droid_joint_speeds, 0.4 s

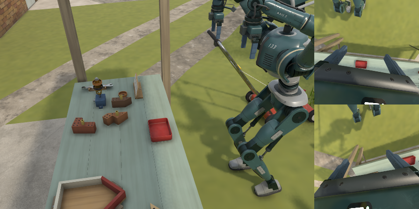R joints 147 13 -117 75 -35 98 -127, 413 -51 389, 0 0 -100, 0 100 0, 110. L joints -8 140 37 86 141 -109 26, 355 311 434, 0 0 -100, 0 100 0, 110. Torso joints 375. Base. Camera 785 1382 919, -1 -82 -57, -100 4 -4

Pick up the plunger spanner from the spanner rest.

[0.00, 0.00, 0.00, 0.00, 0.00, 0.00, 0.00, 0.00, 0.00, -0.01, 0.00, 0.00, 0.00, 0.00, 0.00, 0.00, 0.000, 0.309, -0.045, 0.421]
